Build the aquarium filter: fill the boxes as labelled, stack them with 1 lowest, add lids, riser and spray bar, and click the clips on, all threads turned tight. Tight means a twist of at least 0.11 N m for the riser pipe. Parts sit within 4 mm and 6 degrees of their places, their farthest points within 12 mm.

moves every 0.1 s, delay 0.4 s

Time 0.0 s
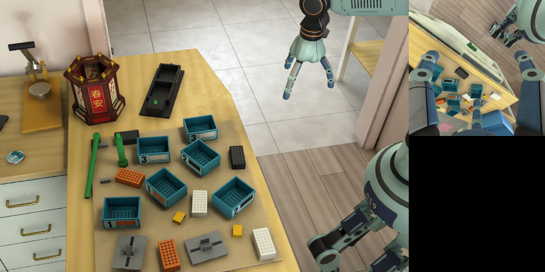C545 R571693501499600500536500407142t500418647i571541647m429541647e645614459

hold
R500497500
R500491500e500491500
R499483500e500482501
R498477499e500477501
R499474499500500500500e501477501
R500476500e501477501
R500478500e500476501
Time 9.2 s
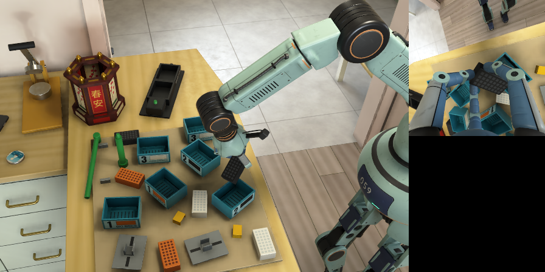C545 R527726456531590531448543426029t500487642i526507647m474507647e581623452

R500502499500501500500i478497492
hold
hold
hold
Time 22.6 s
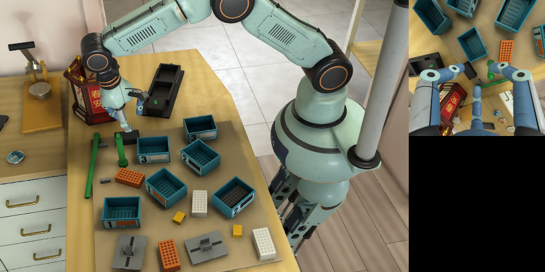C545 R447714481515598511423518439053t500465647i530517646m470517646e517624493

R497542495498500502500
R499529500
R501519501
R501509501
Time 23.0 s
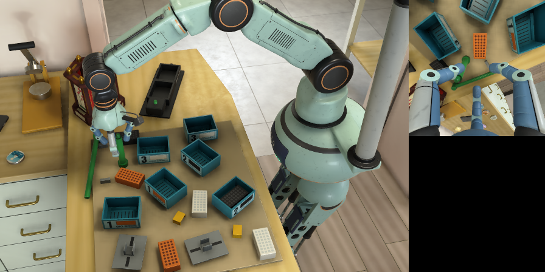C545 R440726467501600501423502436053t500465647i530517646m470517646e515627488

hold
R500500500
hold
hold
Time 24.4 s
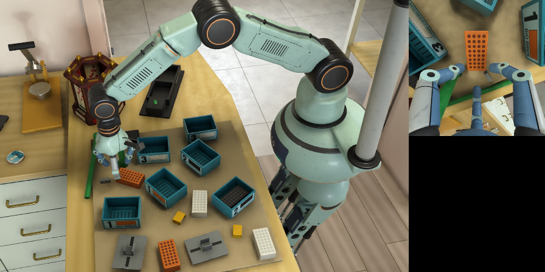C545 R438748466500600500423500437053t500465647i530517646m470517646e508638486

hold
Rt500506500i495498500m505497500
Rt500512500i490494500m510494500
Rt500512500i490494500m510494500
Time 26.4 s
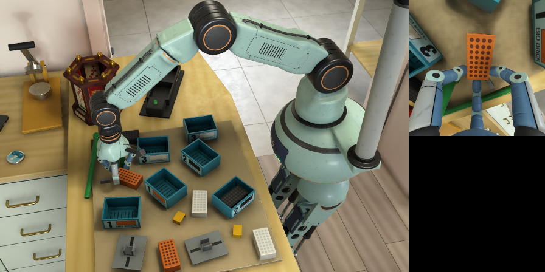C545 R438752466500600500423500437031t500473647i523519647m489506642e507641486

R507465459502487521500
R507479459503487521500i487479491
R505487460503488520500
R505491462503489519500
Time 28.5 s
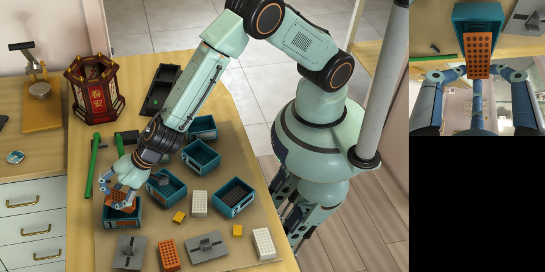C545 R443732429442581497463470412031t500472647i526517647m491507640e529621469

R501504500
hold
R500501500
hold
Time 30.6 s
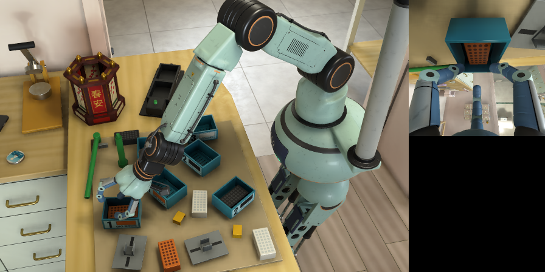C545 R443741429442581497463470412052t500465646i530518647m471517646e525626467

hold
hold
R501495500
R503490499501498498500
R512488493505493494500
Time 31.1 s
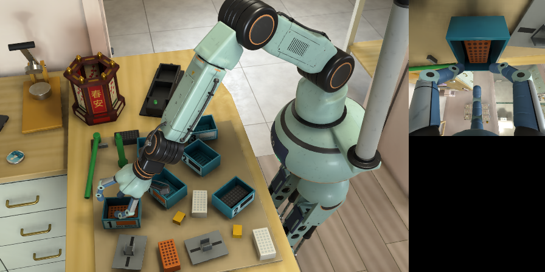C545 R443740429442581497463470412053t500465646i530517647m471517646e526626467

R521490487508488489500t500498500i502501500m498501500
R528496483510485485500
R530502480510482484500
R532507479509481483500
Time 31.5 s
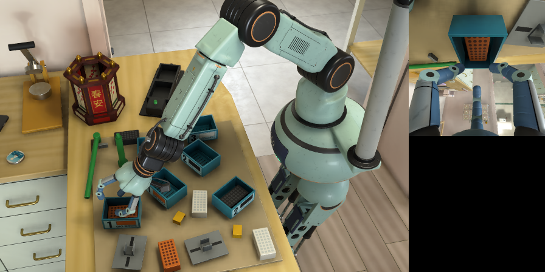C545 R444738429444583497464472411053t500465646i530517647m471517646e527624467

R532508480508481483500
R531509480506480483500
R531510480505480483500
R529511482503481484500
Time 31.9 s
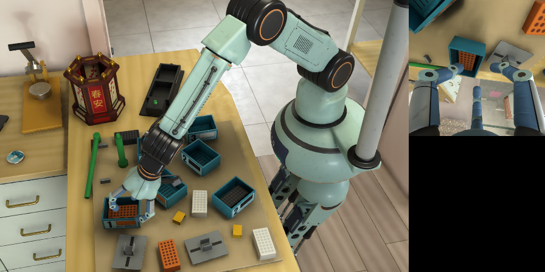C545 R456737421463593498483491402056t500464646i531518647m469518646e530622466

R526512484502483485500
R517511489501488490500
R509509494501493495500
R503505499
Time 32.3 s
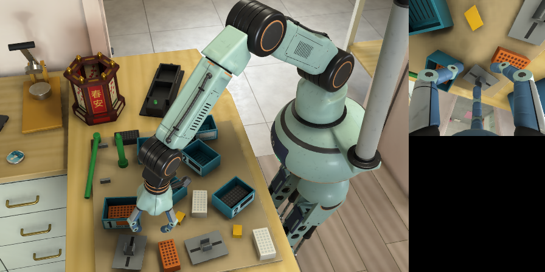C545 R471741412487599499511501401057t500463646i532518647m469518646e530626461

R501503500
hold
hold
hold
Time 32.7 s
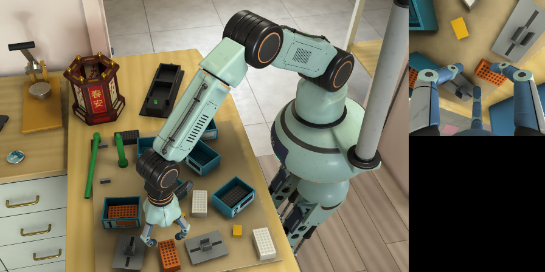C545 R478745408499600500527501404057t500463646i532518647m469518646e528631457

R499504501500500499500
R499508501
R500513500
R500515500
R500514500
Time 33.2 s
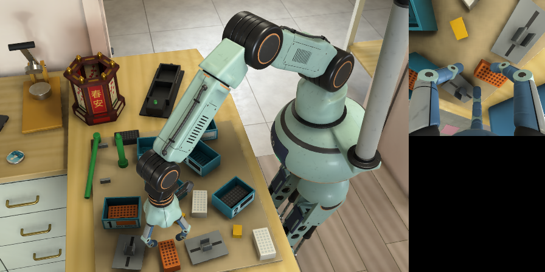C545 R478746408500600500527500404057t500463646i532518647m469518646e528632457

R500509500
hold
hold
R500500500t500505500i495497500m505497500
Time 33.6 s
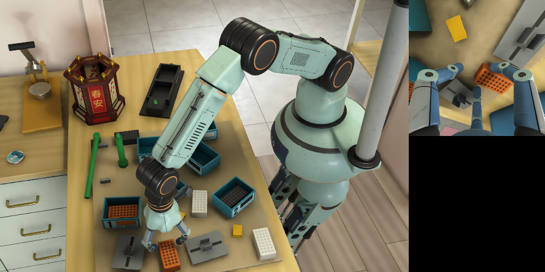C545 R478752409501600500527500404057t500463646i532518647m469518646e526635456

Rt500511500i490494500m510494500
Rt500511500i490494500m510494500
Rt500511500i499499500m501499500
Rt500511500i501502499m499502499
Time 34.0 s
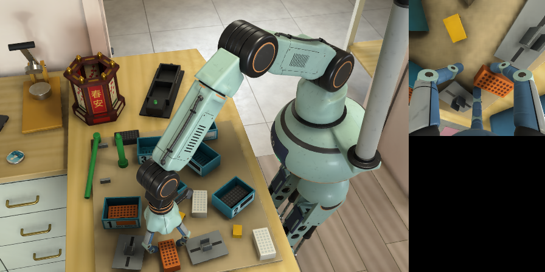C545 R478753409500600500527500404057t500464646i532518647m469518646e526636455

Rt500511500m499502499
Rt500499499i492497498m507497498
Rt500500497i486493496m514493496
Rt500504496i480489493m519489493
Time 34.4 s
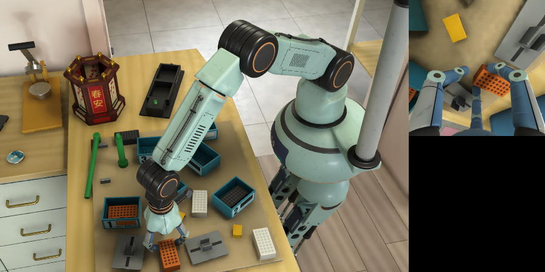C545 R478753409500600500527500404041t500477646i528514647m472515647e526636455

Rt500507496i480491492m520491492
R500500500m519493493
Rt500502499
Ri481496493
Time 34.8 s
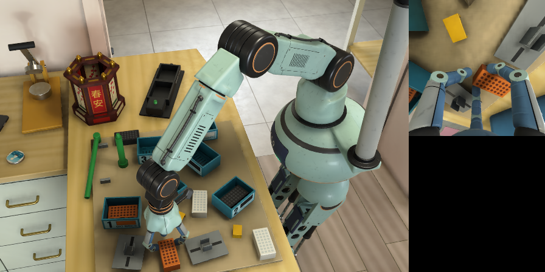C545 R478753409500600500527500404035t500482644i527512646m473513646e526636455

hold
hold
hold
R500494501
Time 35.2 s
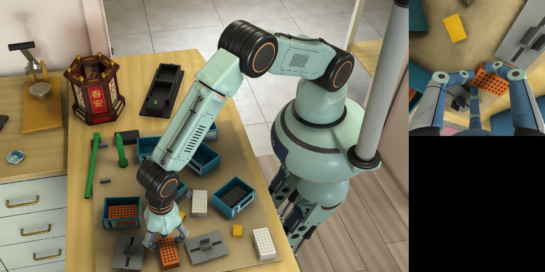C545 R478753409500600500527500404029t500487642i526508646m474508646e526636455

R500486503500499501500
R499475510502497503500
R498466519505494505500
R497460531509489507500
R496459542512486509500
R495464549515485510500
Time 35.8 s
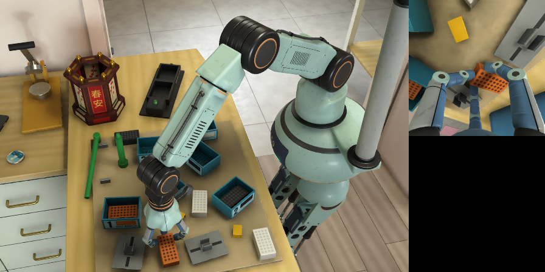C545 R477749410499600501528501404029t500487642i526508646m474508646e526634456

R495471552517483510500
R495483547516485508500
R495493541515487507500
R496500537514489506500
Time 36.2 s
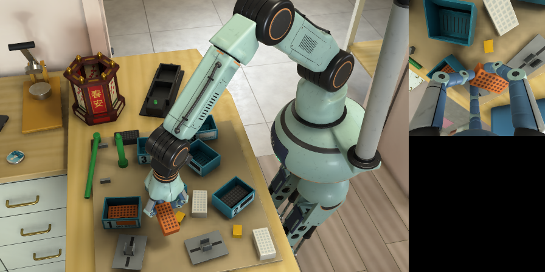C545 R476732425486598513543518411029t500487642i526508646m474508646e533621463

R497504532512491505500
R498507523509494503500
R499508513505496502500
R500506505m519497494
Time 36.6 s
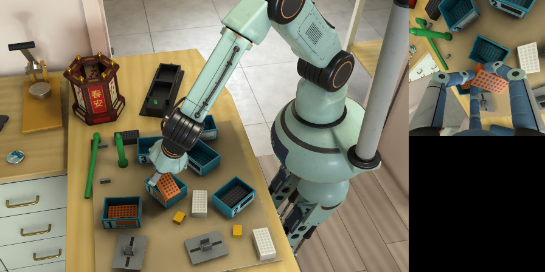C545 R473726445470591530557542429029t500487642i526508646m474508646e540612470

R500503501501500500500
Ri481497493
Rm519497493
hold
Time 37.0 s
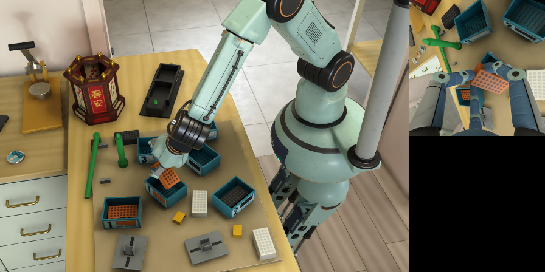C545 R472729454463586536560552439029t500487642i526508646m474508646e539612471

hold
R500503499502500502500
R500508498503499503500
R500515498502499502500
R500520499501500501500
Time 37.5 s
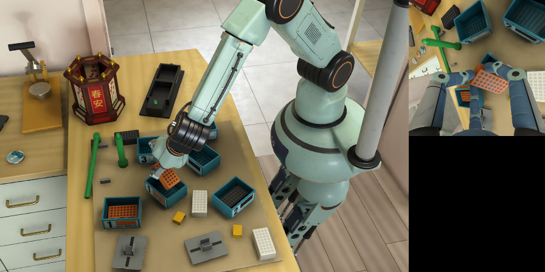C545 R472729454464585537560552439029t500487642i526508646m474508646e539612471

R500521500
R500518500
R501514500
R501509500
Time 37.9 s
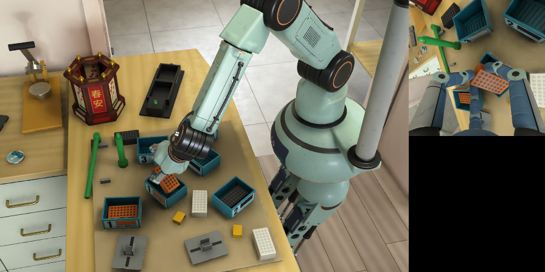C545 R472734454461583539559556441029t500487642i526508646m474508646e537615468

hold
hold
hold
Ri490498497m510498497
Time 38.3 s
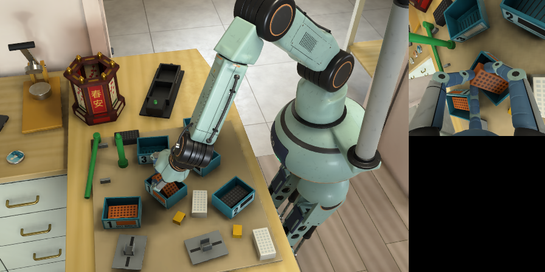C545 R472741454461583540558556441029t500487642i526508646m474508646e534619465

Ri499500500m501500500
Rt500498500i502501500m498501500
Rt500495500i503502500m497502500
Rt500486502i507506500m493507500
Rt500484503i506509500m494509500
Rt500486503i501507500m499506500
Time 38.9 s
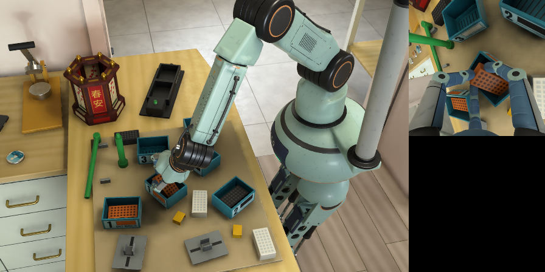C545 R473742454461583540558556441030t500487642i527508646m473508646e534620464

Rt500492502i498504500m502503500
Rt500495502
Ri498500500m502501500
R499499500
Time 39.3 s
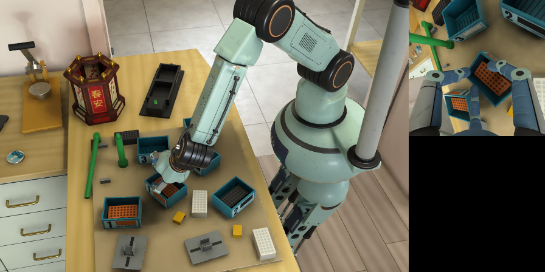C545 R473742454461583540559556441047t500475644i533513646m468513646e534620464

R499498500
R500497500
hold
hold
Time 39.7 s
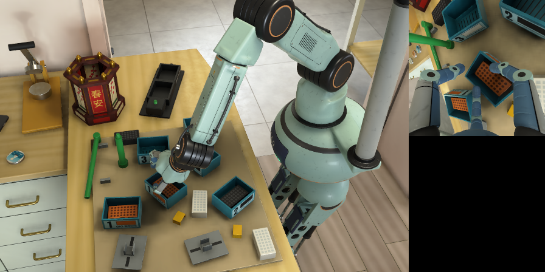C545 R472742454461583540559556441053t500466646i531517646m469517646e534620464

hold
R501494500500499500500
R504488498500497498500
R514484494498491490500
R525484490496484483500t500493500i505504500m495503500
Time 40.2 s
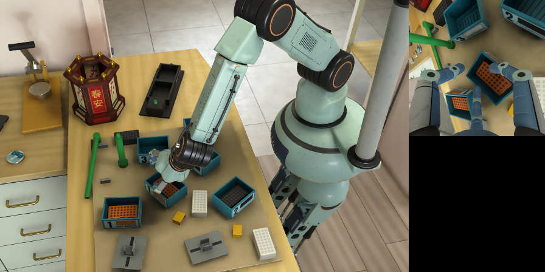C545 R472741454461583540559556441053t500466647i530517646m470517646e534619465

R533488486494478478500
R537495484492474476500
R538502483490472477500
R538508483489471479500
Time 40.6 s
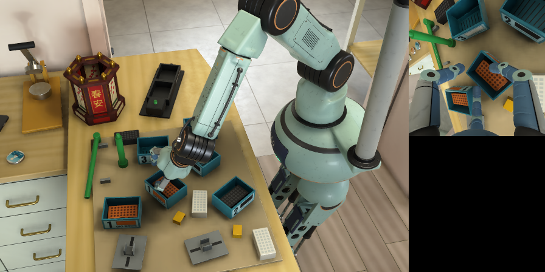C545 R475737452463586536566551445053t500466647i530517646m470517646e537615467

R532517486489475483500
R524525489490482488500
R514524494494490493500
R505516498498496497500
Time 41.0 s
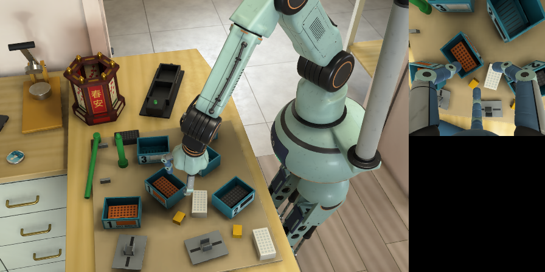C545 R491734445484597516594520472065t500459647i535521646m465520646e543608474

R501509500
hold
hold
hold
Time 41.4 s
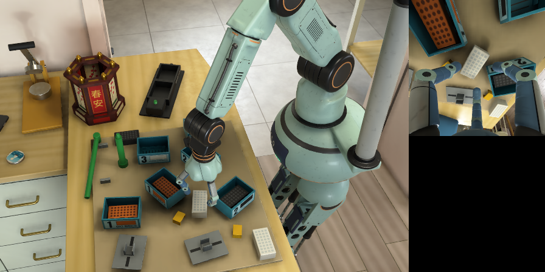C545 R502743440499600501600501498065t500459647i535521646m465520646e541610473

hold
R499504500
R499509501500501500500
R499514501
R499516500
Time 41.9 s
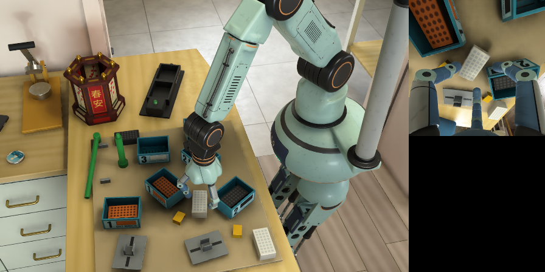C545 R502745440500600500600500499065t500459647i535521646m465520646e539611472

R500514499
R500510500
R500505500
hold
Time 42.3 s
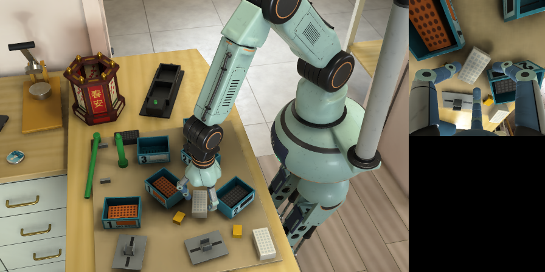C545 R502749440500600500600500498065t500459647i535521646m465520646e537613471

hold
Rt500511500i491495500m509495500
Rt500504500i496497500m504498500
Rt500503500
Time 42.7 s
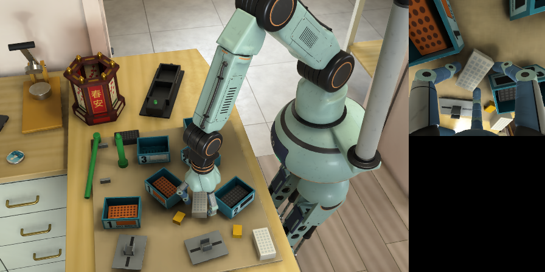C545 R502753440500600500600500498065t500459647i535521646m465520646e535616469

Rt500499499i496497500m498500500
hold
hold
Rt500503499m503498499
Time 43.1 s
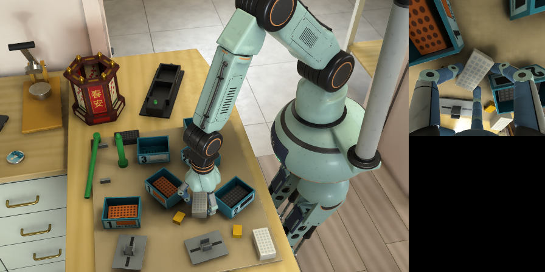C545 R502753440500600500600500498057t500463647i531519646m469519646e535616469

Rt500509498i493495497m510494497
Rt500514497i487491495m516491495
Rt500515496i486490494m514491495
Rt500516496i489489495m510491497
Ri494489497m503491499
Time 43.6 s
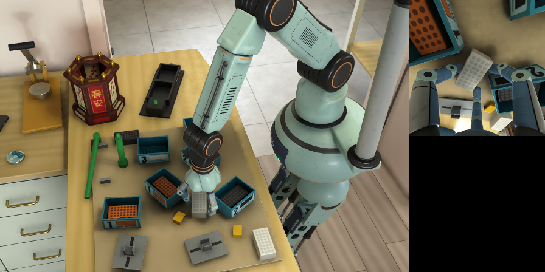C545 R502753440500600500600500498056t500462646i528517647m468518646e535616469

Rt500515496i498489498m500490499
Ri499489498
Ri500488498m500489498
R500497500
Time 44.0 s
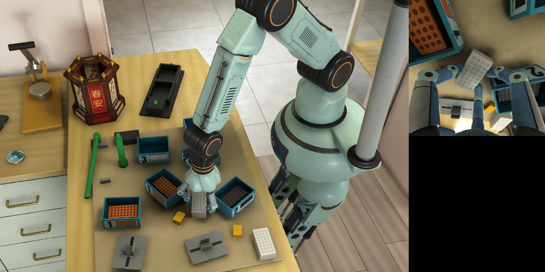C545 R502753440500600500600500498042t500463646i519516644m480516643e535616469

R500491500
R500480502500501500500i501488498m499489498
R500468506500503500500i502487498m498489499
R500459516500509500500
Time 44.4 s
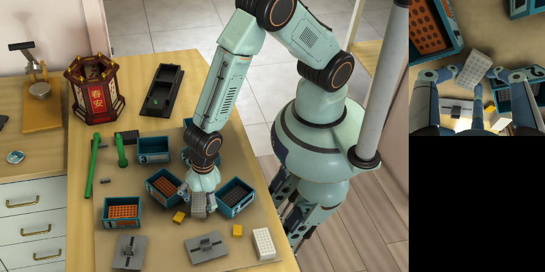C545 R502753440500600500600500498042t500463646i519515644m480515644e535616469

R499455530500517500500
R499461544500523500500i502489499m497489499
R499471555500529499500
R499483561501533499500
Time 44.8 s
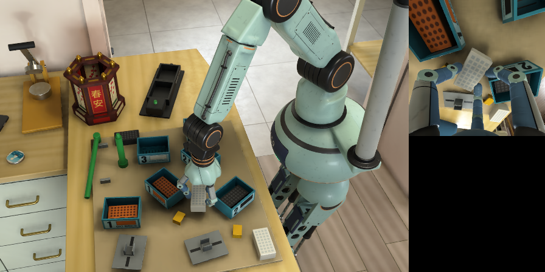C545 R502745441500600500600500496042t500462647i519514644m479514644e539611473

R498491564501534500500
R498498563501534500500
R499505560501533500500
R499510555501530500500
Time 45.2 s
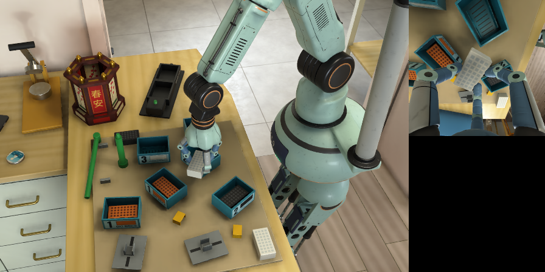C545 R502728459500600499593500463042t500461647i519514644m479514644e550600489

R499512548501526500500
R499513542501522499500
R499515538501520500500
R499515531501517500500
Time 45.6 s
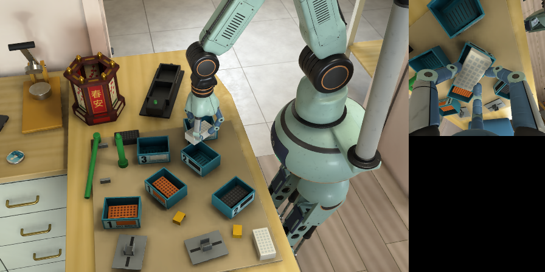C545 R501726486500600499563499422042t500461647i519513644m479514644e554596500

R500513519501510500500
R500509509501505500500
R500504503t500518495m497490499
hold
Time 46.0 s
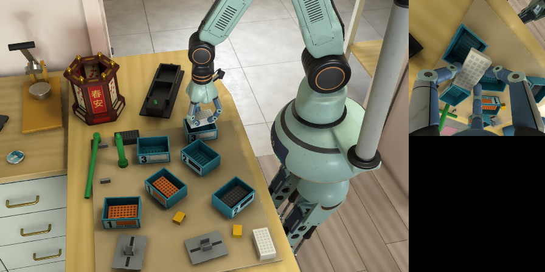C545 R501732505500600499532499405042t500461647i519513644m479514644e550598506

hold
hold
hold
R498504499503500500500
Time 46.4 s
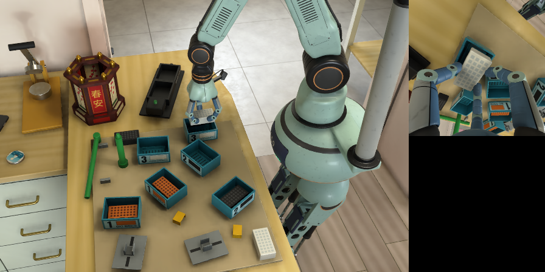C545 R501736511500600500522500402042t500461647i519513644m479514644e546600508

R497508498505501500500
R497512498504501501500
R499514499
R500512499501500500500
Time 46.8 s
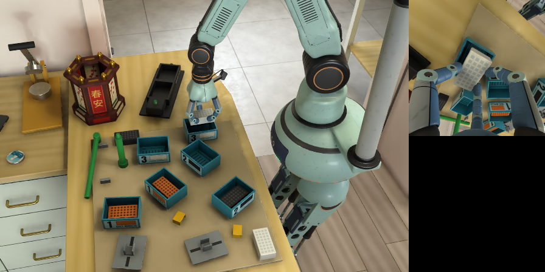C545 R501736511500600500522500402042t500461647i519513644m479514644e546600508

R500509500
hold
R500501500
hold
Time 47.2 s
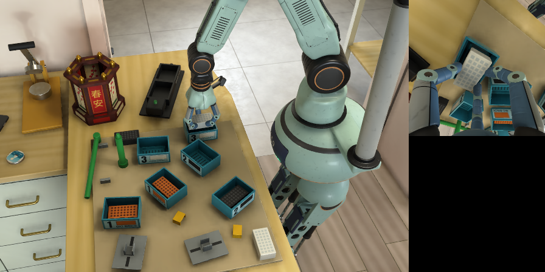C545 R500741510500600505521505402042t500461647i519513644m479514644e542602506

hold
Rt500509498i500496500m499497500
Rt500499500i499500500m501500500
Rt500498500i502501500m498501500
Rt500496500i504501500m496501500
Rt500496500i513505501m489505501
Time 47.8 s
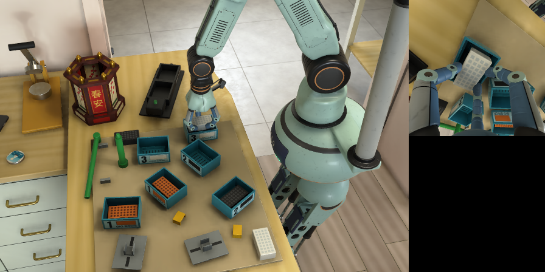C545 R500743510500600506521506402042t500461647i519513644m479514644e539603506

Rt500496499i514505501m488505501
Rt500500499m491504502
Rt500505500i506502501
hold
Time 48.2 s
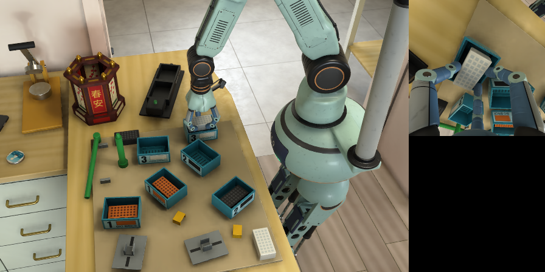C545 R500743510500600506521506402046t500458647i520515645m478515645e539603506

Rm499500500
R500499500t500501500
R500498500
R500497500
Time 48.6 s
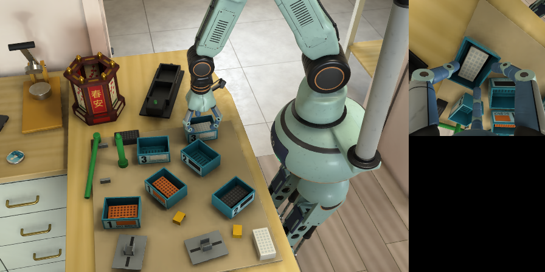C545 R500743510500600506521506402064t500457646i533520646m467520646e539603506

hold
R500499500
hold
hold
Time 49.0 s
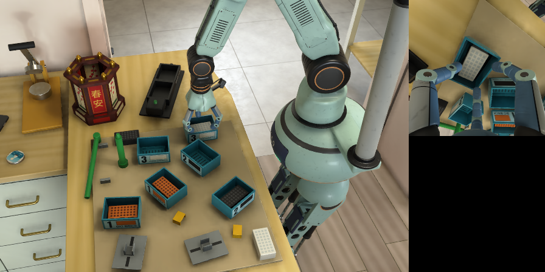C545 R500743510500600506521506402063t500460647i534520646m466520646e540603506

R500494499
R501488495
R503485483
R505486471
R506489460499500500500t500504499i495497499m505497499
